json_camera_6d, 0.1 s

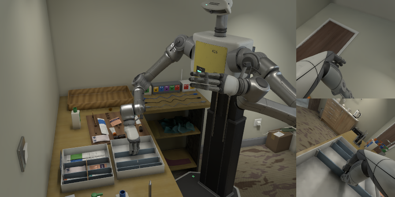R -76 298 1507, -4 93 37, 33 37 -87, 1, tips 17 40 134, 25 58 136, 6 57 135, -12 55 131. L 170 -74 941, -94 -13 30, 31 -4 95, 104, tips 9 10 133, 25 -112 135, 7 -113 135, -11 -113 131. Base. Camera 930, 1 -91 -41
{"right": {"position": [-0.076, 0.298, 1.507], "rotation": [0.942, -0.087, 0.324, 0.333, 0.367, -0.869], "gripper": 0.001, "thumb": [0.017, 0.040, 0.134], "index": [0.025, 0.058, 0.136], "middle": [0.006, 0.057, 0.135], "ring": [-0.012, 0.055, 0.131]}, "left": {"position": [0.170, -0.074, 0.941], "rotation": [0.114, -0.990, -0.081, 0.312, -0.042, 0.949], "gripper": 0.104, "thumb": [0.009, 0.010, 0.133], "index": [0.025, -0.112, 0.135], "middle": [0.007, -0.113, 0.135], "ring": [-0.011, -0.113, 0.131]}, "base": [0.000, 0.000, 0.000]}

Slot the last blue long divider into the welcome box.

{"right": {"position": [-0.076, 0.299, 1.507], "rotation": [0.942, -0.087, 0.324, 0.333, 0.367, -0.869], "gripper": 0.003, "thumb": [0.017, 0.040, 0.134], "index": [0.025, 0.059, 0.135], "middle": [0.006, 0.059, 0.135], "ring": [-0.012, 0.056, 0.131]}, "left": {"position": [0.170, -0.074, 0.941], "rotation": [0.113, -0.990, -0.081, 0.313, -0.041, 0.949], "gripper": 0.104, "thumb": [0.009, 0.010, 0.133], "index": [0.025, -0.112, 0.135], "middle": [0.007, -0.113, 0.135], "ring": [-0.011, -0.113, 0.131]}, "base": [0.000, 0.000, 0.000]}
